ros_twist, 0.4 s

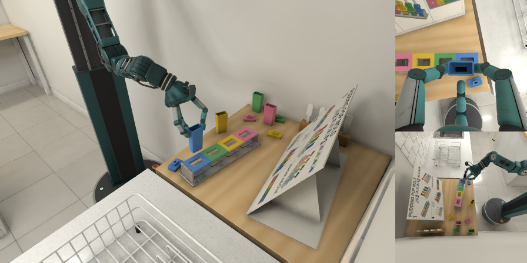R 689 118 1060, 51 7 -86, -32 -91 -26, 40, tips 0 -33 152, 28 16 152, -17 10 148. Base. Camera 1302 -195 1549, -71 39 -59, 51 86 -5

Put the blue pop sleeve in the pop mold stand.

twist: {linear: {x: 0.054, y: -0.036, z: -0.021}, angular: {x: 0.01, y: -0.01, z: 0.03}}
gripper: {position: 0.025}
thumb: {thumb_x: 0.000, thumb_y: 0.000, thumb_z: 0.000}
index: {index_x: 0.000, index_y: 0.000, index_z: 0.000}
middle: {middle_x: 0.000, middle_y: 0.000, middle_z: 0.000}
cmd_vel: {linear: {x: 0.000, y: 0.000}, angular: {z: 0.000}}
